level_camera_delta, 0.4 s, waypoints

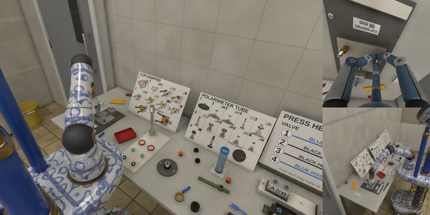R -429 784 1044, 2 100 8, -62 -5 78, 8, tips 0 -11 146, 11 6 146, -11 6 145. Base. Camera 1631, 1 57 82, 100 -2 0

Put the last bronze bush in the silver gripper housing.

R500507499500500500492t500512494i485491490m514492492 B500500500
